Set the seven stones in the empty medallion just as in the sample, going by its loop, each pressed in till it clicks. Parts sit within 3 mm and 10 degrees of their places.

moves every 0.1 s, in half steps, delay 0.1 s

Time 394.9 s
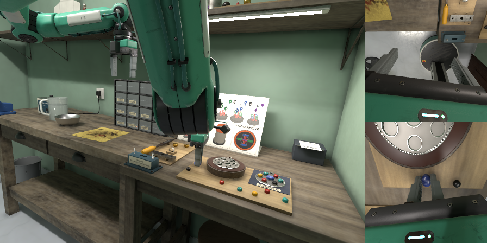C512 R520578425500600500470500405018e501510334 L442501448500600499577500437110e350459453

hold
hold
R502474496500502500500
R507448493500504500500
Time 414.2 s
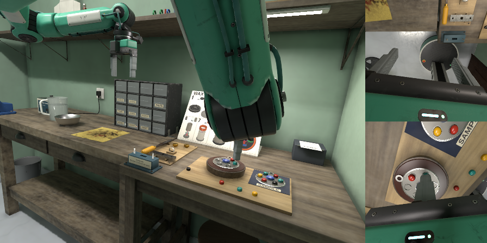C512 R551566412500600500510500401000e522508324 L442501448500600499577500437110e350459453

R499520498
R499528498
R501530497
R501532497
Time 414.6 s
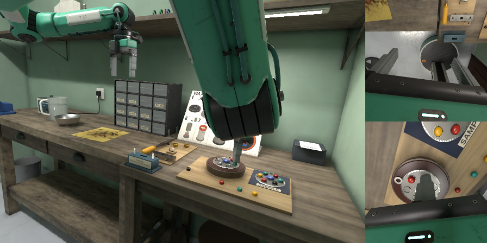C512 R551568413500600500510500401000e521507325 L441501448500600500577500437110e350459453

hold
hold
hold
R501506497
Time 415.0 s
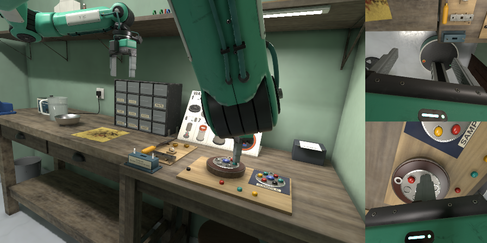C512 R551568413500600500510500401000e522507326 L441501448500600499577500437110e350459453

R495484496500500500525
R469478497502498499500e496508486
R436478494502494499500
R413488493502484499500
